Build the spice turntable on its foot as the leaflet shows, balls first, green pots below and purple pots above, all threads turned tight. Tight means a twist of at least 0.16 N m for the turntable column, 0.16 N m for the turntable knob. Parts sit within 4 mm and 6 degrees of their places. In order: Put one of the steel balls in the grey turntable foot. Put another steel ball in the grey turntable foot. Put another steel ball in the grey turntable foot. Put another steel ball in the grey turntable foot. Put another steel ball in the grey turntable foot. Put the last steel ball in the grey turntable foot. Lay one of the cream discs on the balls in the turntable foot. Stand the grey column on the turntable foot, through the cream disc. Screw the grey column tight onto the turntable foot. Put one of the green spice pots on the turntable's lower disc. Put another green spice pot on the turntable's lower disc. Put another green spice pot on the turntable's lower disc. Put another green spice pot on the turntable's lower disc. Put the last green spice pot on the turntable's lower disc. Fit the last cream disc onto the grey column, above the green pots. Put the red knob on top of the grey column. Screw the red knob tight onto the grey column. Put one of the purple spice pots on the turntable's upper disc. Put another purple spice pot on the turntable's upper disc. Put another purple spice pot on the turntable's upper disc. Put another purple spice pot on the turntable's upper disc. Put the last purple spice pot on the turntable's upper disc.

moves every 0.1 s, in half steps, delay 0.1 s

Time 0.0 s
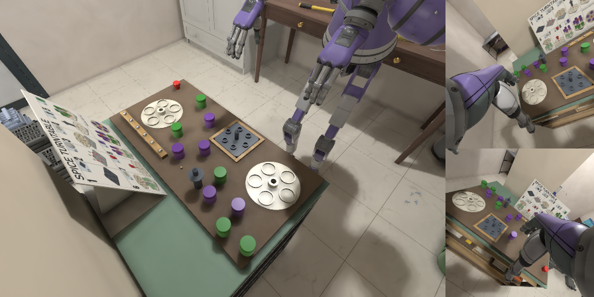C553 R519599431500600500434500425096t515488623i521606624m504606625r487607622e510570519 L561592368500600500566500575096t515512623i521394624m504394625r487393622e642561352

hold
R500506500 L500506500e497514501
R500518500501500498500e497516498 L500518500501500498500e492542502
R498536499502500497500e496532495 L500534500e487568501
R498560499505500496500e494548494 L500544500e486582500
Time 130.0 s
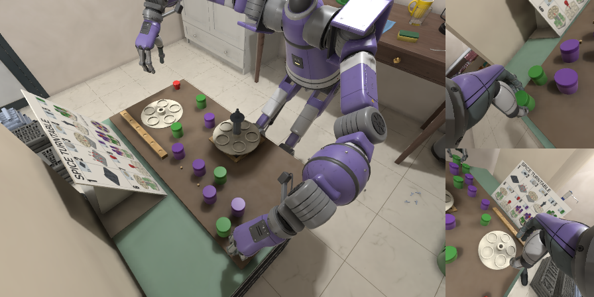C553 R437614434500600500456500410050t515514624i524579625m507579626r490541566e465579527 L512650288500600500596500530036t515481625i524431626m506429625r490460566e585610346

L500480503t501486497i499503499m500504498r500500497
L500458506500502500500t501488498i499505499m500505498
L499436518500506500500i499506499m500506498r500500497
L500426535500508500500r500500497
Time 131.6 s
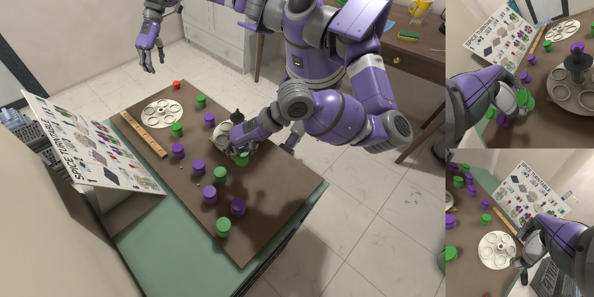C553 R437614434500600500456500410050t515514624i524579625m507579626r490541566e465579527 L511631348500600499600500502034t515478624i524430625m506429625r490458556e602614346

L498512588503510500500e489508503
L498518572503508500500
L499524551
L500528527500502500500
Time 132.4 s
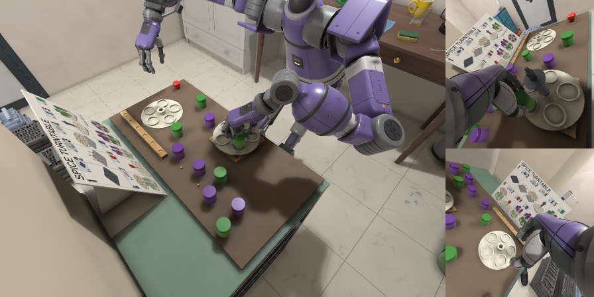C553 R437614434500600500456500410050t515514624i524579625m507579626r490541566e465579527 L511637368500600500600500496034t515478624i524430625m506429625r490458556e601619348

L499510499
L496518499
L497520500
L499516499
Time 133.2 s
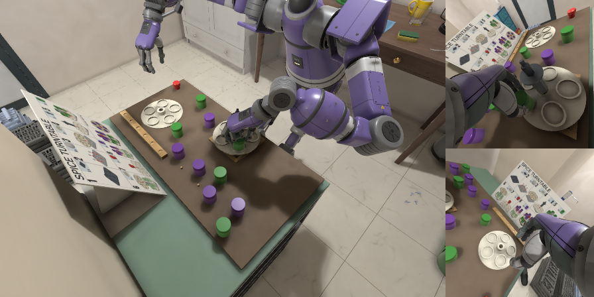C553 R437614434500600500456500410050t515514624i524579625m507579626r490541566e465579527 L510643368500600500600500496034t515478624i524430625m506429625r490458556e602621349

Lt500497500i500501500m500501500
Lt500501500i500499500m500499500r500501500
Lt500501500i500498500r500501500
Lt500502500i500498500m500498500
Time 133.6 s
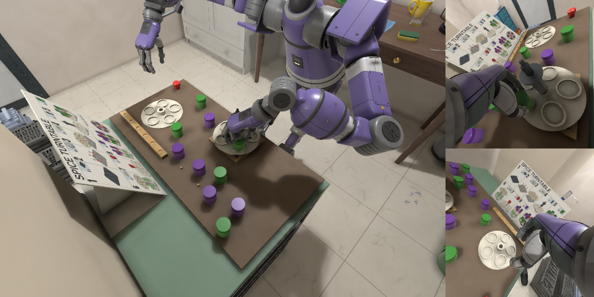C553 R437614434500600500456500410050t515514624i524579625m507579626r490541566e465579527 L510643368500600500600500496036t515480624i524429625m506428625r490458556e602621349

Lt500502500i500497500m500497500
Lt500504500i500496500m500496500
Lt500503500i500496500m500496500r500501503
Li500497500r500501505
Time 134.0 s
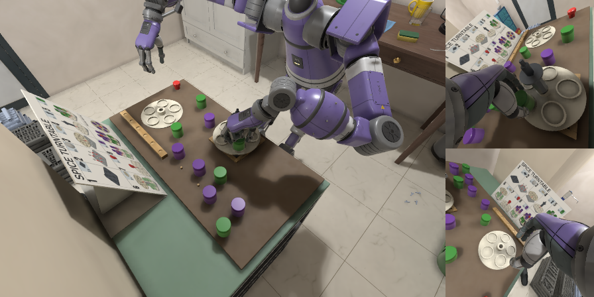C553 R437614434500600500456500410050t515514624i524579625m507579626r490541566e465579527 L510643368500600500600500496043t514483624i524425625m506425625r490458556e602621349

Lr500501505
L500500500500502500500r500501506
L500488500t501500500r500500505
L500470497500500500500r500500504
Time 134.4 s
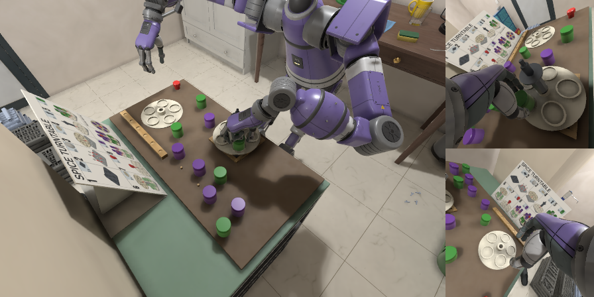C553 R437614434500600500456500410050t515514624i524579625m507579626r490541566e465579527 L510643368500600500600500495046t514484624i524423625m506423625r490460563e602621349

L491456483500494500500
L479456464500486500500m500499500
L467466442500478500500t500502500i500497500m500497500
L458480425500474500500
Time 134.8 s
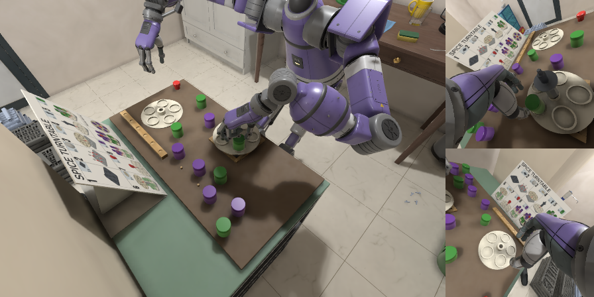C553 R437614434500600500456500410050t515514624i524579625m507579626r490541566e465579527 L507634363500600500600500502046t515484624i524423625m506423625r490460566e598618348

L456496421500474500500t500502500
L455508422500474500500
L462522435499476499500
L471534449497480500500
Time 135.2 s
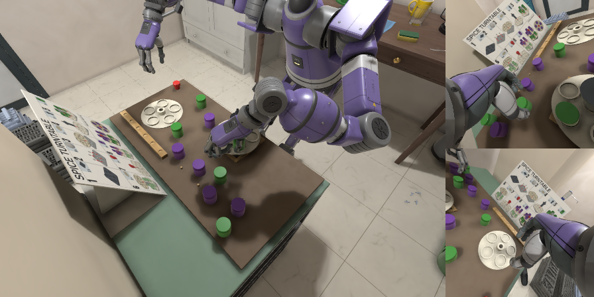C553 R437614434500600500456500410050t515514624i524579625m507579626r490541566e465579527 L498634347500600501598499520050t515486624i524420625m506420625r490460566e591616347

L482542467499486501500
L491540483499490501500
L496528493
hold
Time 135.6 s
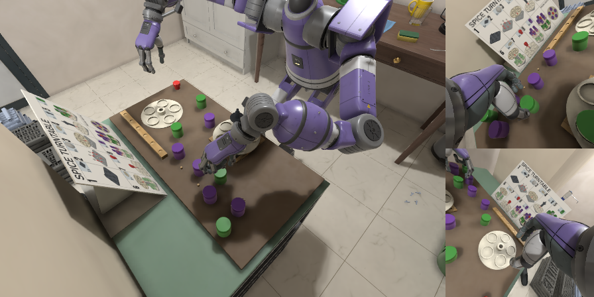C553 R437614434500600500456500410050t515514624i524579625m507579626r490541566e465579527 L495641341500600500595499530051t515486624i524420625m506420625r490460566e588618349

L500504500
hold
hold
L500508500
L500520500500498500500
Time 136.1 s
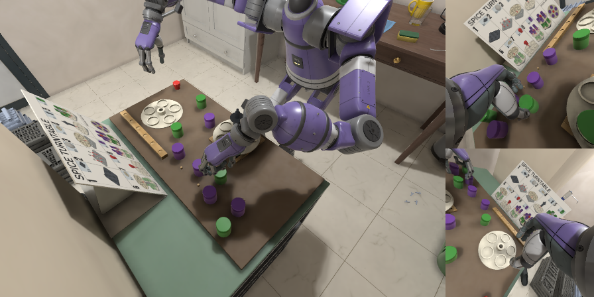C553 R437614434500600500456500410050t515514624i524579625m507579626r490541566e465579527 L494642341500600500595500530051t515486624i524420625m506420625r490460566e588619349

L500528500
L501528501t500499500i499501500
L501522501t500494500i499505500m500505500
L500516500
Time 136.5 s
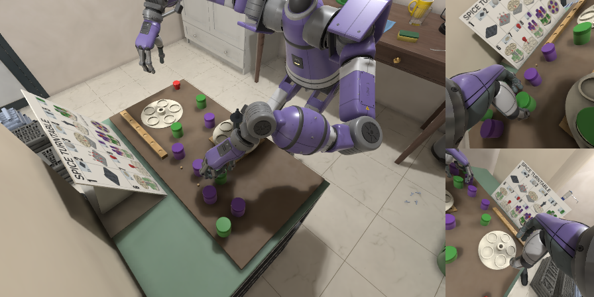C553 R437614434500600500456500410050t515514624i524579625m507579626r490541566e465579527 L495648341500600500595500531050t515485624i524421625m506420625r490460566e589621350

L500510500i500505500m500505500
L500504500t500496500i500505500m500505500
Lt500496500i500505500m500505500
Li500505500m500505500
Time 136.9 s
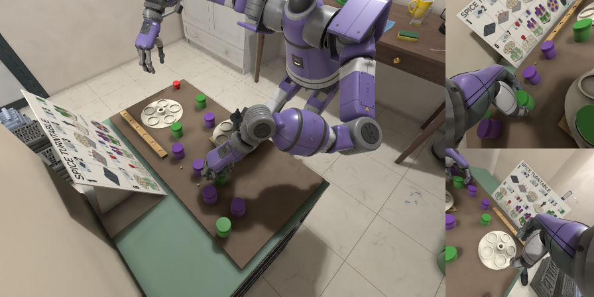C553 R437614434500600500456500410050t515514624i524579625m507579626r490541566e465579527 L495650341500600500595500531037t515479624i523427625m506427625r490460566e589622350

Lt500501500i500501500m500501500
L500500500500502500500t500495499i500502499m500502499
Lt501490498i500503499m500503499r500500497
Lt501487497i500504499m500505498
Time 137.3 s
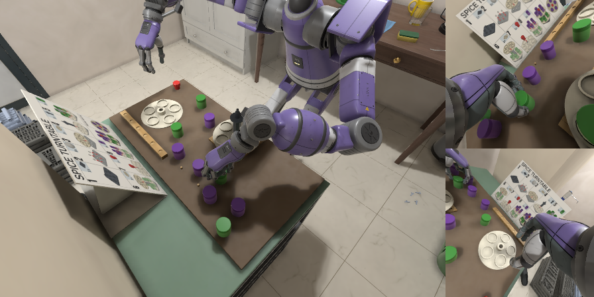C553 R437614434500600500456500410050t515514624i524579625m507579626r490541566e465579527 L495650341500600500595500530036t515479624i524429625m506428625r490460566e589622350

Lr500500497
L500488500500496500500i499506499m500506498r500500497e501490496
L500468500500494500500
L501444501500484500500t500490498r500500497
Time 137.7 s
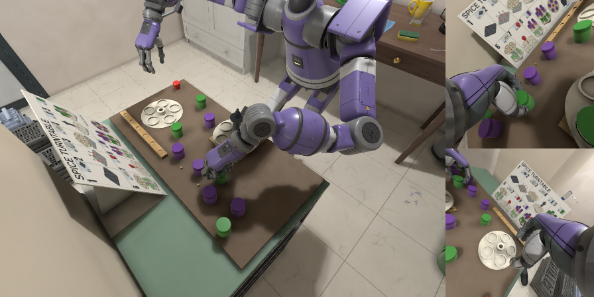C553 R437614434500600500456500410050t515514624i524579625m507579626r490541566e465579527 L495648341500600500595500531034t515478624i524429625m507428625r490460562e589621350

L503424506500470500500r500499497
L506410511500458500500
L512402517500450500500t501489498r500499497
L519406529500446500500
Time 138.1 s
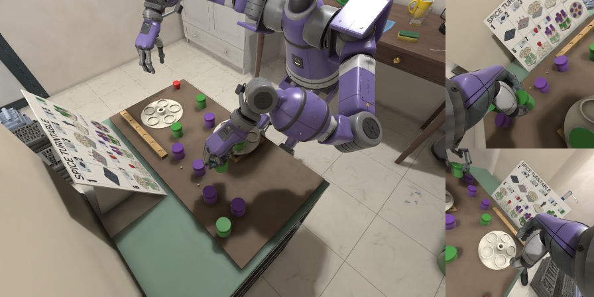C553 R437614434500600500456500410050t515514624i524579625m507579626r490541566e465579527 L496631342500600500585500553034t515478624i524429625m507428625r490459558e586616348

L528412540500442500500e461444491
L539432555500440500500r500499499e471430490
L549458570500442497500e485412486
L554480580500444497500e501376484
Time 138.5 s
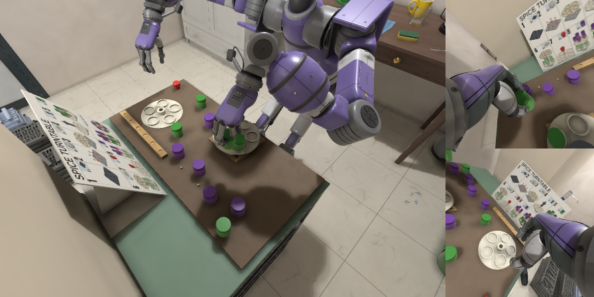C553 R437614434500600500456500410050t515514624i524579625m507579626r490541566e465579527 L502615352499600500556501583034t515478624i524429625m507428625r490458556e579605346

L558494584501442499500e501342496
Re501498501 L561508581501442499500e492352512
L562520577503442497500e477384525
L553542566503446497500e463422531
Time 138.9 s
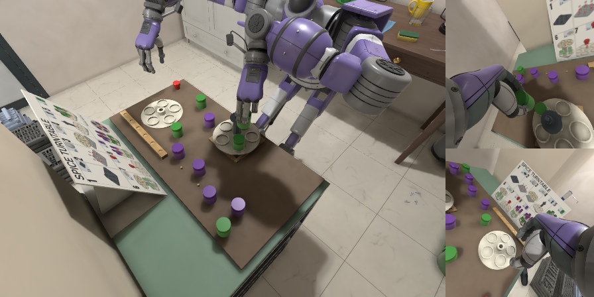C553 R437614434500600500456500410050t515514624i524579625m507579626r490541566e465579527 L515615369499600499517501598034t515478624i524429625m507428625r490457556e578577346

L540564551503452497500e459450530
R500500500 L525578534501464499500e460470526
L512576517501482499500e470478521
L504564504e479482516
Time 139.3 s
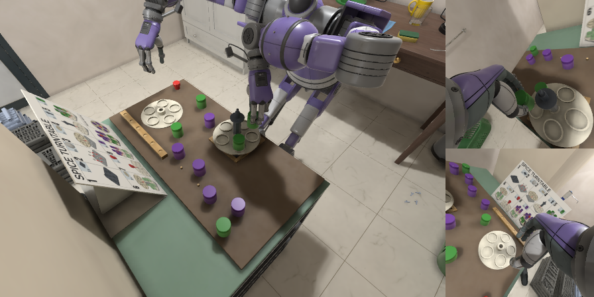C553 R437614434500600500456500410050t515514624i524579625m507579626r490541566e465579527 L522628379499600499487501599034t515478624i524429625m507428625r490457556e570565351

L501550501e485492510
L500532500
L500516500
hold
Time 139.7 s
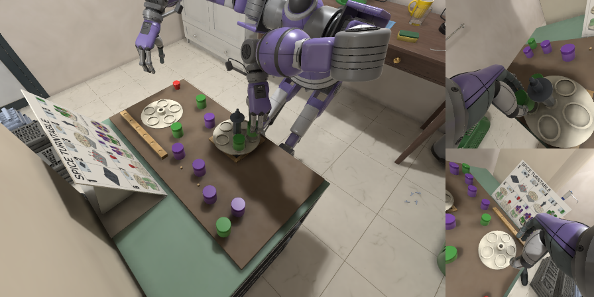C553 R437614434500600500456500410050t515514624i524579625m507579626r490541566e465579527 L522637379500600500487500599034t515478624i524429625m507428625r490457556e566563354

hold
L500508500501500499500
L499516499
L499520499
L500516500
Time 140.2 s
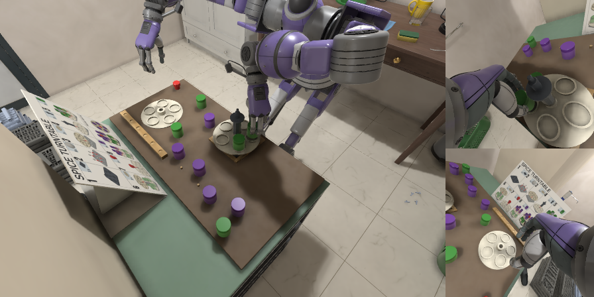C553 R437614434500600500456500410050t515514624i524579625m507579626r490541566e465579527 L522639379500600500486500599034t515478624i524429625m507428625r490457556e566565353

L500512500
L500508500
L500506500
Lt501492499i500504499m500504499
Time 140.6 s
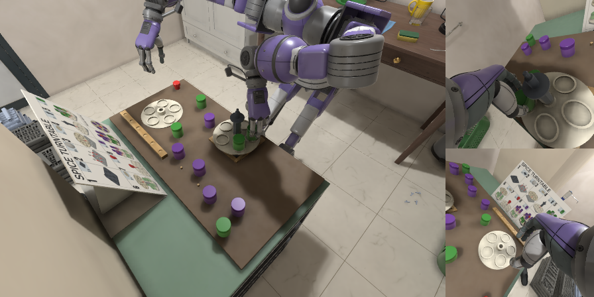C553 R437614434500600500456500410050t515514624i524579625m507579626r490541566e465579527 L522642379500600500486500599034t515478624i524429625m507428625r490457556e565567353

L500502500t500497500i500501500m500502500
Lt500501500i500499500m500499500
Lt500501500i500498500
Lt500502500i500498500m500498500
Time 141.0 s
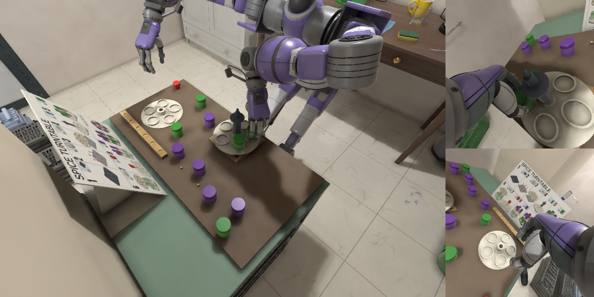C553 R437614434500600500456500410050t515514624i524579625m507579626r490541566e465579527 L522643379500600500487500599036t515479624i524429625m507428625r490457556e565567353

Lt500502500i500497500m500497500
Lt500503500i500497500m500496500
Li500497500r500501503
Lt500502500i500497500r500501505
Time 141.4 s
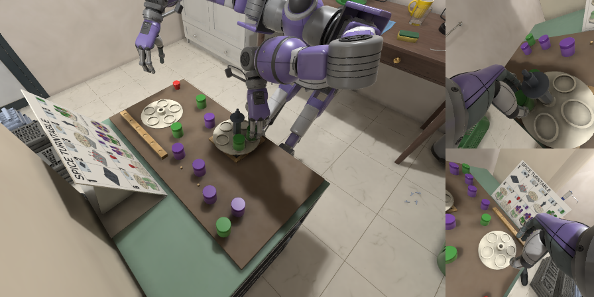C553 R437614434500600500456500410050t515514624i524579625m507579626r490541566e465579527 L522643379500600500487500599041t515481624i524426625m507425625r490457556e565567353

R508506500500498500500i500501500m500501499 L500490500r500501505
R521518498500490500500 L500470500r500501506
R537530496500482500500 L501446499500508500500r500501505
R551538495500476500500 L503424494500520500500r500501504e541452500
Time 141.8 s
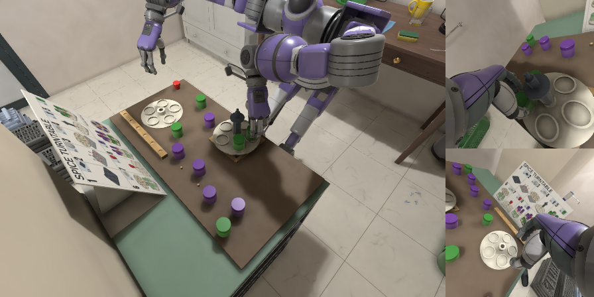C553 R439616434500600500459500409051t515514624i524580625m507580625r490541566e465580528 L522640379500600500486500599045t515483624i524423625m507423625r490459562e566566353

R558542494500472500500 L505414486500532500500t500503500i500498500m500498500e565448495
R561544494500468500500 L512410470500542500500e592460487
R561546494501466499500 L518420451500548500500e615482479
R559544492500464500500 L526438431500552500500e635518470
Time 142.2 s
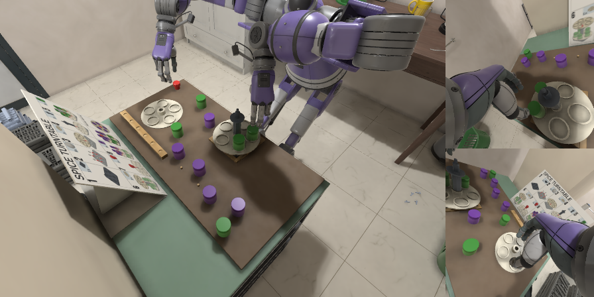C553 R451624432499600500477500403051t515514624i524580625m507580625r490541566e466582529 L523623375500600500508500600048t515485624i524421625m507422625r490460566e579556352

R559546492499466499500 L534464417500552500500e640556469
R556544492499468499500 L536484408500554500500e642582476
R555542494501470499500 L538496404500556500500e637584494
R552540494501472499500 L539500402499554501500
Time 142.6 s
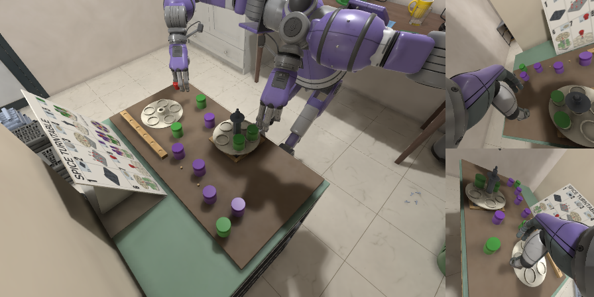C553 R463634431499600500502500400051t515514624i524580625m507580625r490541566e465584529 L530614359500600501544499590050t515486624i524421625m507421625r490460566e608566346

R545534496500478500500 L539500402497554500500
R537528496500484500500 L538500404497554500500
R525520496500488500500 L536500405500552500500
R513510498 L535502410500546500500
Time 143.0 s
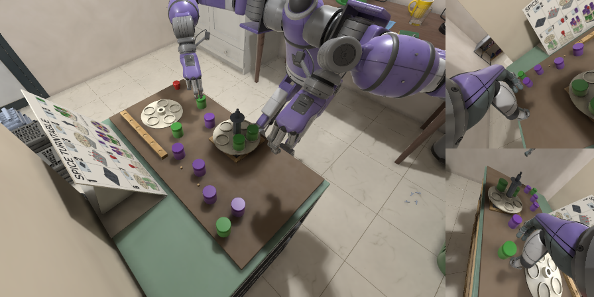C553 R473641430499600500519500402051t515514624i524580625m507580625r490541566e464585527 L538613338500600500576500565050t515486624i524421625m507421625r490460566e631578349

L532500418499540501500
L529500431499532501500
L522500444497524500500
L515502457499514499500
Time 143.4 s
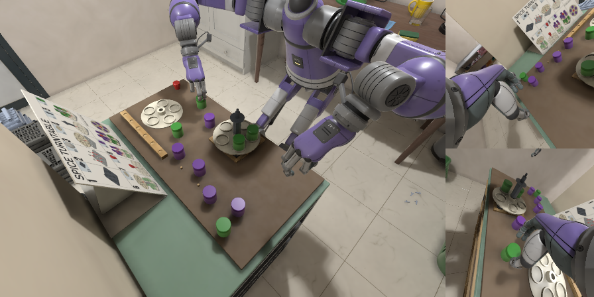C553 R475642429499600500522500402051t515514624i524580625m507580625r490541566e463586526 L544614321500600501591500541050t515486624i524421625m507421625r490460566e636582352

L510500471
hold
hold
hold
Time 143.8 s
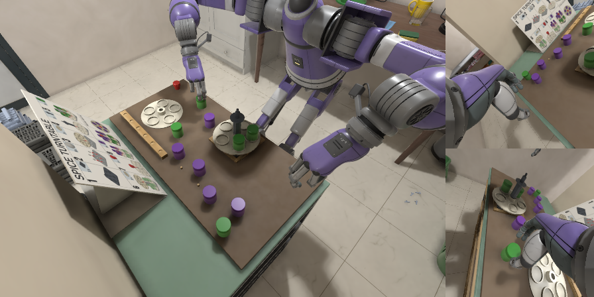C553 R475642429499600500522500402051t515514624i524580625m507580625r490541566e463586526 L547614315500600500594500535050t515486624i524421625m507421625r490460566e636582351

R499512501499500499500
R497524500
R499530499 L500500500
R500528500t500503500i500497500m500498500
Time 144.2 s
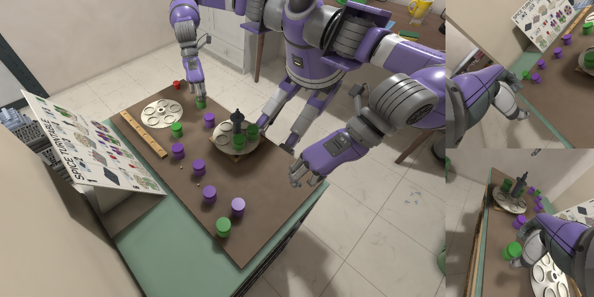C553 R474645430500600500522500402051t515514624i524580625m507580625r490541566e463587526 L547614315500600500594500535050t515486624i524421625m507421625r490460566e636582351

R500520500t500505500i500495500m500496500
R500512500t500505500m500495500
R500506500t500504500i500495500m500496500
Rt500504500i500495500m500496500
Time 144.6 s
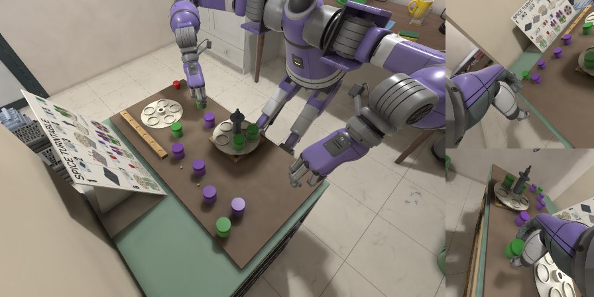C553 R474649429500600500522500402043t515518624i524576625m507577625r490541566e463588525 L547614315500600500594500535050t515486624i524421625m507421625r490460566e636582351

Ri500495500m500496500
Rt500504500i500495500m500496500
Rt500499500i499500500m500496501
Rm500496500
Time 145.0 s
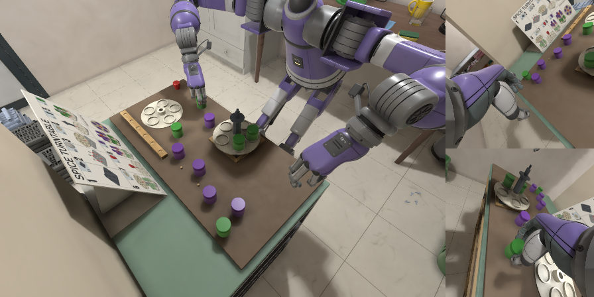C553 R474649430500600500522500402036t515520625i524571626m507572625r490541566e463588526 L547614315500600500594500535050t515486624i524421625m507421625r490460566e636582351

R500496500501500499500t500504499i499497499m500500499
R500480500t501510498i500495499m500499499r500500498
R501458499500502500500t501509499r500500497e500482503
R504436493500512500500t501508499m500498500 Le499496501
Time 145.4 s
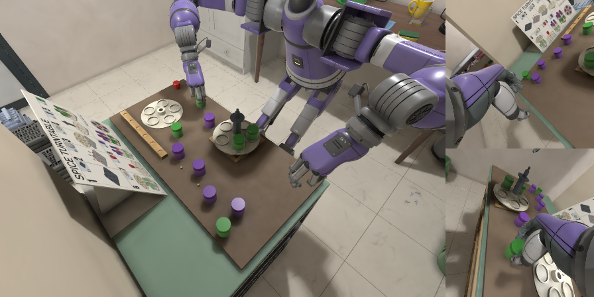C553 R474647429501600500521500402035t515521624i524571625m507572625r490541565e463588526 L547614315500600500594500535050t515486624i524421625m507421625r490460566e636582351

R508424483500526500500t501508499i499495499m500497499r500500497
R520436464500544500500i499494499m500496499r500500497
R529462448503558500500t501510498
R534478436501568499500t501511498i499493499m499496499r500500497
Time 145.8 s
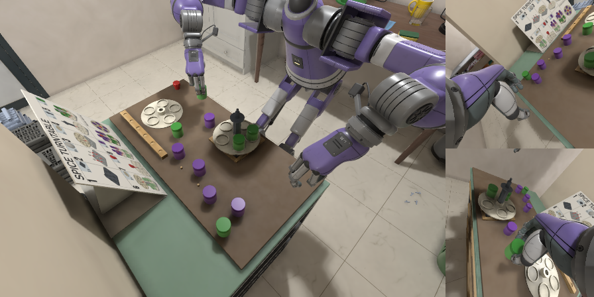C553 R477633424500600500498500400034t515521624i524571625m507571625r490541561e462582523 L547614315500600500594500535050t515486624i524421625m507421625r490460566e636582351

R537492434500572500500t501512498m499495499
R543498436499574501500r500501497
R546500442499574501500e492466347
R549498447497574500500e509466344
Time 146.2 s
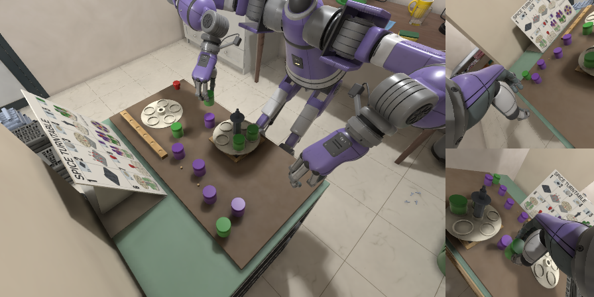C553 R485631411501600501448501414034t515522624i523571626m506571625r490541558e457576499 L547614315500600500594500535050t515486624i524421625m507421625r490460566e636582351

R555500453500574500500r500501498e525474338
R559500460500572500500e542480343
R564502464500572500500e560476353
R568502468500572500500e579460366
